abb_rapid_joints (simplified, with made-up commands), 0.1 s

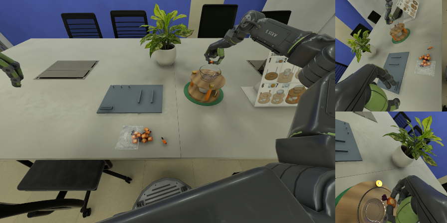R joints 112 55 -110 60 -66 60 158, 609 -417 202, -1 0 -100, 93 38 -1, 6, tips 18 31 106, 18 61 108, 7 44 67, -10 41 60, -21 41 54. L joints 125 68 -91 91 125 -89 -29, 424 312 340, 0 0 -100, -48 88 0, 29, tips 15 -25 125, 24 -68 125, 7 -69 125, -10 -40 66, -21 -39 59. Torso joints 297. Base. Head -16 50. Camera 96 -21 511, 61 -17 -77, -27 -96 0
T_ROB_R: MoveAbsJ [111.8,54.9,-109.8,60.2,-65.9,60.2,158.4], v10, fine, tool0;
T_ROB_R: g_MoveTo 6.3;
T_ROB_R: Set_thumb [17.9,31.3,106.5];
T_ROB_R: Set_index [18.5,61.3,108.0];
T_ROB_R: Set_middle [6.7,44.0,67.1];
T_ROB_R: Set_ring [-10.3,41.0,59.8];
T_ROB_R: Set_little [-21.4,40.6,53.9];
T_ROB_L: MoveAbsJ [124.6,67.9,-91.1,90.7,124.6,-88.8,-29.4], v10, fine, tool0;
T_ROB_L: g_MoveTo 28.5;
T_ROB_L: Set_thumb [14.8,-25.0,124.7];
T_ROB_L: Set_index [23.7,-68.4,125.3];
T_ROB_L: Set_middle [6.6,-68.6,124.8];
T_ROB_L: Set_ring [-9.7,-40.1,65.7];
T_ROB_L: Set_little [-21.1,-38.7,59.2];
Set_torso [296.8];
Set_base [0.0,0.0,0.0];
Set_head [-15.6,50.4];

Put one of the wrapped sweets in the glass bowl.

T_ROB_R: MoveAbsJ [111.2,55.4,-109.9,61.0,-66.0,59.3,158.5], v40, fine, tool0;
T_ROB_R: g_MoveTo 2.9;
T_ROB_R: Set_thumb [18.0,33.3,105.2];
T_ROB_R: Set_index [18.4,58.7,106.7];
T_ROB_R: Set_middle [6.6,44.0,67.6];
T_ROB_R: Set_ring [-10.5,41.3,59.7];
T_ROB_R: Set_little [-20.9,40.5,53.7];
T_ROB_L: g_MoveTo 29.0;
T_ROB_L: Set_thumb [14.7,-25.1,124.7];
T_ROB_L: Set_ring [-9.7,-40.1,65.0];
T_ROB_L: Set_little [-20.5,-39.0,58.4];
